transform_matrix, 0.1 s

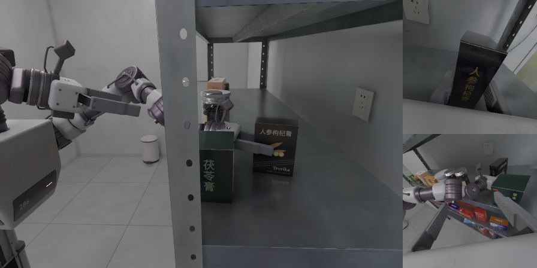R 465 -96 183, 73 60 -32, 62 -78 -5, 104. L 799 -44 64, 96 -25 -13, -25 -97 0, 48. Camera 665 -602 289, -6 94 -33, 100 6 -2
right matrix: 0.283 0.619 0.732 0.465 0.162 -0.784 0.600 -0.096 0.945 -0.051 -0.322 0.183; gripper: 0.104
left matrix: 0.125 -0.252 0.960 0.799 -0.032 -0.968 -0.250 -0.044 0.992 0.001 -0.129 0.064; gripper: 0.048

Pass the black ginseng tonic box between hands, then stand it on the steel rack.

right matrix: 0.283 0.619 0.732 0.465 0.163 -0.784 0.600 -0.096 0.945 -0.050 -0.323 0.183
left matrix: 0.125 -0.252 0.960 0.799 -0.033 -0.968 -0.250 -0.044 0.992 0.000 -0.129 0.064; gripper: 0.074
